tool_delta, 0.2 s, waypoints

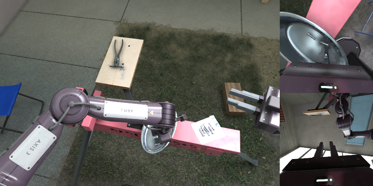R 234 501 261, -88 9 47, -46 8 -88, 21. L 45 862 262, 0 100 0, 25 0 -97, 12. Camera 878, -5 87 49, 100 6 0

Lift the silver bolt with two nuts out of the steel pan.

R500500500 L500497502500500500510
